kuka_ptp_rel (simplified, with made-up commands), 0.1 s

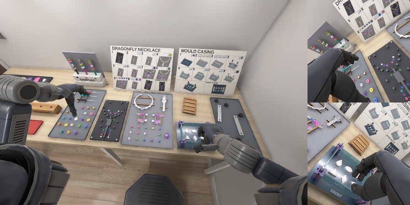R joints 90 65 -128 139 10 -66 64, 336 -202 117, 6 0 -100, 100 6 6, 11, tips 15 34 124, 24 60 125, 7 60 125, -10 40 66, -21 39 60. L joints 89 53 -62 119 58 -92 9, 404 368 230, 0 0 -100, -100 0 0, 96, tips 15 12 123, 21 -106 124, 4 -106 125, -13 -107 122, -28 -104 102. Torso joints 661. Base. Camera 106 7 665, 60 5 -79, 9 -100 0

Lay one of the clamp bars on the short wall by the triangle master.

R: GRIP(14.8)
R: SET_thumb({thumb_x 0.0, thumb_y -4.4, thumb_z 0.9})
R: SET_index({index_x -1.1, index_y 7.7, index_z 1.8})
R: SET_middle({middle_x -0.9, middle_y -2.3, middle_z -2.1})
